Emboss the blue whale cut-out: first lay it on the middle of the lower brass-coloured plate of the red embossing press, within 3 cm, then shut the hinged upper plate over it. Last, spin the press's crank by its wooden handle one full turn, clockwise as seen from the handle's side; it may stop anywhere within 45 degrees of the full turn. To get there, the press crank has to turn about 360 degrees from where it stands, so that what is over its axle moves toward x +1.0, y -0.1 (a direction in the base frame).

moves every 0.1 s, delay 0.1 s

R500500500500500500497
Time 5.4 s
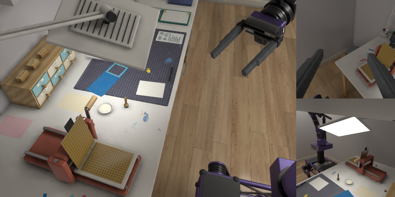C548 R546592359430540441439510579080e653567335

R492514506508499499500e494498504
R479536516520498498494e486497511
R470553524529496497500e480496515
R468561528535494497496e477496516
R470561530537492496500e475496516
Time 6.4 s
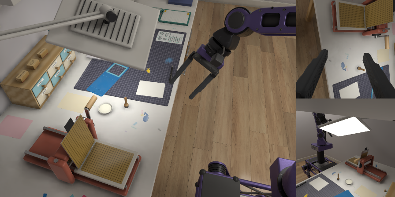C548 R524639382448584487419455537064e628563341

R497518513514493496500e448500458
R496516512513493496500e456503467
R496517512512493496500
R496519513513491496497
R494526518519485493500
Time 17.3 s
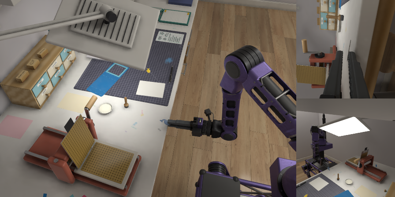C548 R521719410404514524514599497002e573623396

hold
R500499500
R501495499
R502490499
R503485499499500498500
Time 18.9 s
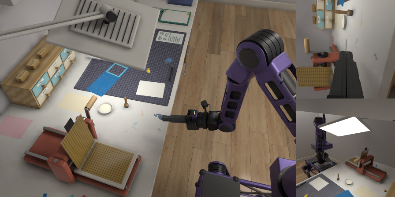C548 R512703404408529526528596492000e573597379

R477483461497502488500
R477484460497501487500
R478485460496502488500
R478487462496502489500
R476491466497501489500
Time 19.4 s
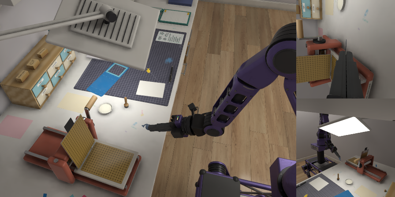C548 R499694383418551527548586484000e577578353

R474494470497501491500
R472498474497501493500
R472501479498500495500
R472504484499500496500
R472505487499500496500
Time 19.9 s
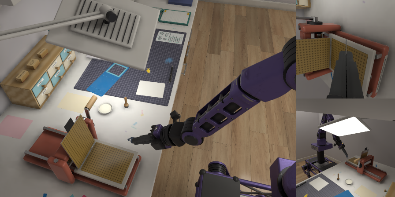C548 R485691367427564525560577479000e576575339

R472505487499500497500
R473505487499500497500
R472505487499500497500
R473505488499500497500
R478507490
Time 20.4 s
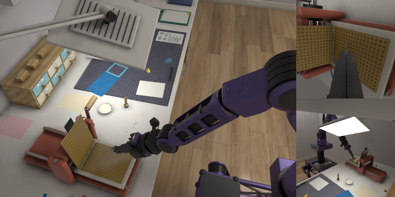C548 R470694359432569523565572477000e566581331

R484508493500500499500
R492508496500500499500
R498506499500500500511
R500503500
hold
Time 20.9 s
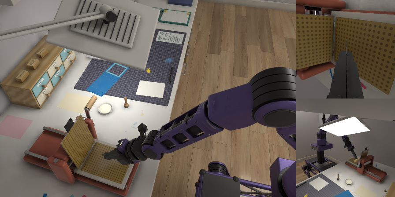C548 R463697356433571523567571477004e560585327

R500500500
R501500500500500500508
R504502499
R507503497
R510505496
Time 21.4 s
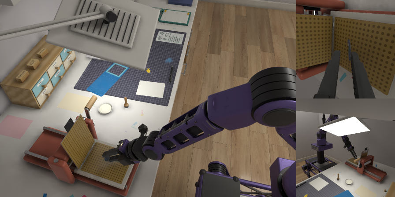C548 R463698355433571523567571477019e561585327

R513506495500500500505e503497504
R515505495
R516501495500500500505
R516492494
R514484495500500500503
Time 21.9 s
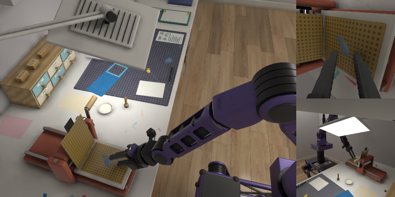C548 R471700353433571523567571477029e563583328

R509482497
R504484499
R502490499
hold
hold
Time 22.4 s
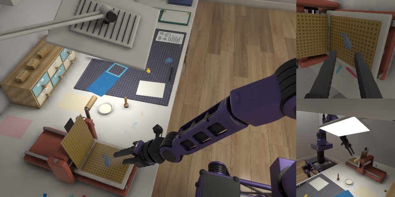C548 R475692351433571523567571477032e570578326

hold
R493494502500500499500
R486486505
R478478508499500498500
R472471511499500498500
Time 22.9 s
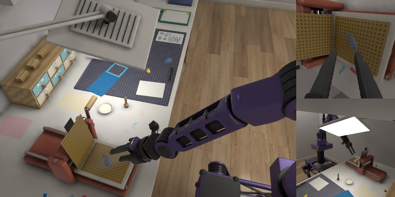C548 R471688353434572523568570477032e570577324

R469468511499500498500
R469468510499500498500
R468467511500500498500
R469467511500500498500
R469468511499500498500
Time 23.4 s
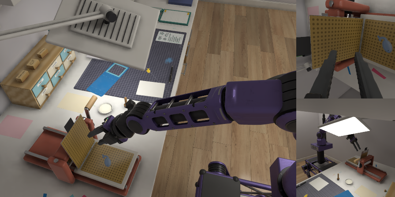C548 R454670359437575522571566476032e567580319

R470469511499500498500
R476475509
R483482506
R491491503500500500500
hold
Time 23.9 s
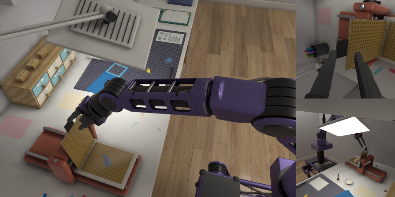C548 R441657363439577521573564475032e560586321

hold
hold
R498502501e497504498
R495504502e494506499
R492508503
R490509505
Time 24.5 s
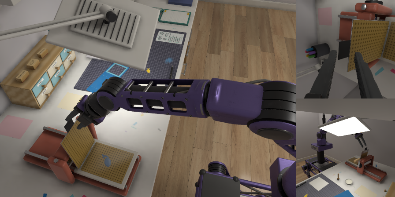C548 R440658363439577521573564475032e559588321

R489511504
R490509503500500500495
R499504501500500501500
R509500497501500503496
R519497493502500505500
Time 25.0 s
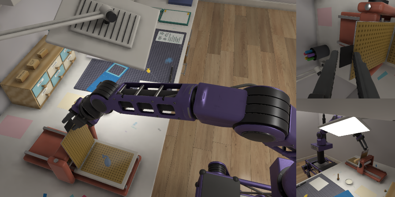C548 R436662365439577521572564475027e555592322

R526499490502500506496
R531501488502500506500
R534504487502500507497
R535508487503500508500
R536511488503500508500
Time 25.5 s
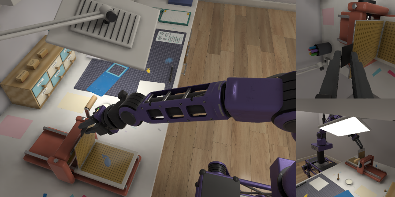C548 R450662360430568524564573478016e568579320

R534516488503500508500
R533519489503500508497
R531522489503500508500e507496510
R528524489503500508500e498501508
R525527491503500508500
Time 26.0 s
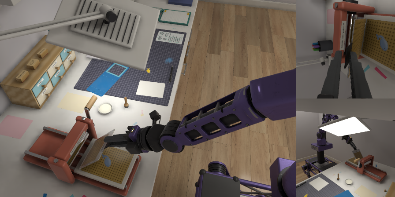C548 R469671354421554527551584482013e578573324

R523530491503500508500
R521532492503500508500
R518533493503500508500
R514531495502500508500
R511528496502500507500
